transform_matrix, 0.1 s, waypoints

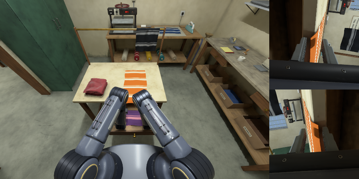R 557 -100 802, 99 0 -17, -17 0 -99, 33. L 557 105 801, 99 0 -17, 17 0 99, 30. Base. Head 0 50. Camera 51 0 1601, 64 0 -77, 0 -100 0
right matrix: 0.003 -0.166 0.986 0.557 -1.000 -0.002 0.003 -0.100 0.002 -0.986 -0.166 0.802; gripper: 0.033
left matrix: 0.003 0.171 0.985 0.557 1.000 -0.004 -0.002 0.105 0.003 0.985 -0.171 0.801; gripper: 0.030
base: 0.000 0.000 0.000
head: 0.000 0.872

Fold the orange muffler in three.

right matrix: 0.001 -0.177 0.984 0.561 -1.000 -0.002 0.001 -0.100 0.002 -0.984 -0.177 0.805; gripper: 0.028
left matrix: 0.004 0.180 0.984 0.559 1.000 -0.004 -0.003 0.105 0.003 0.984 -0.180 0.803; gripper: 0.028
base: -0.001 0.000 0.000
head: 0.002 0.871
